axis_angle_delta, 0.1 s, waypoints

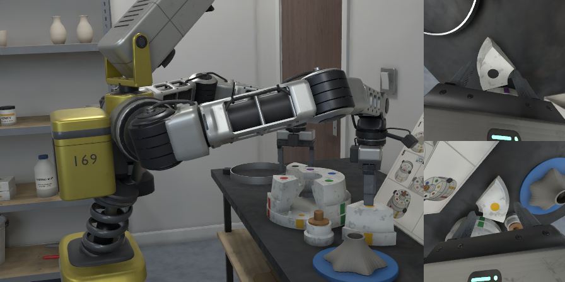R 560 -135 108, 0 0 -100, -65 -76 0, 83. L 591 268 75, 0 0 -100, 75 -66 0, 83. Base. Camera -132 -1025 464, 32 93 -20, 94 -33 -4

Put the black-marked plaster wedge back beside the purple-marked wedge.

right position: 0.0 0.0 0.0; rotation: 0.53 -0.85 -0.01 0.2
left position: 0.0 0.0 0.0; gripper: 4.8
base: 0.0 0.0 0.0
